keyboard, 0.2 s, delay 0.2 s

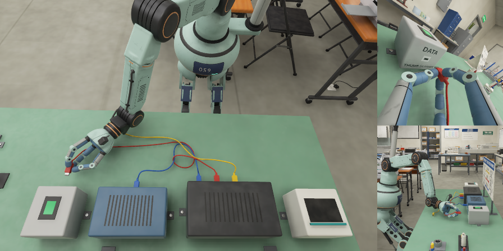R -336 653 239, -63 8 -77, -77 -9 63, 11, tips 0 -13 145, 12 6 145, -13 6 145. Base. Camera 713, 5 85 53, 100 -6 0

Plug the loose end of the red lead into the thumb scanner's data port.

> d1 f3 s8 q2 x3
